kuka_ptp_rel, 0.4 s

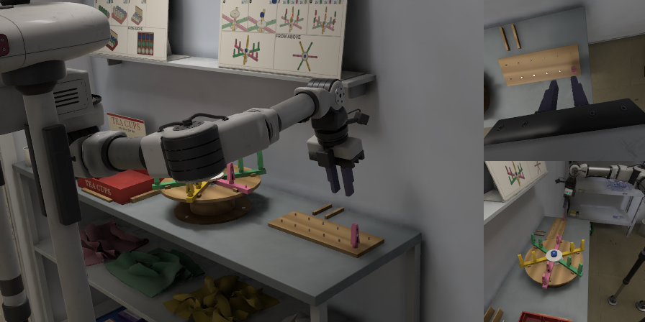R joints 92 99 -86 100 -82 79 7, 675 -336 149, 23 1 -97, 3 -100 0, 26. Torso joints 609. Base. Camera -351 -1126 642, 65 70 -31, 71 -70 -7

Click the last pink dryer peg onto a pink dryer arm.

PTP_REL {A1 -0.84, A2 -3.25, A3 -4.05, A4 -2.59, A5 -3.83, A6 -3.53, A7 0.24}
